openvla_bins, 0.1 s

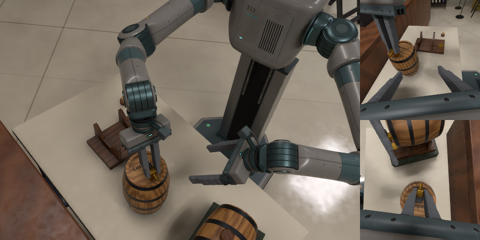R -80 145 991, 6 78 62, -83 38 -39, 21. L 68 128 1018, -68 15 71, 46 -67 58, 112. Base. Camera 1101, 8 -62 -78

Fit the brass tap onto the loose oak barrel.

130 124 132 131 106 101 1 128 128 128 128 128 128 222 128 128 128
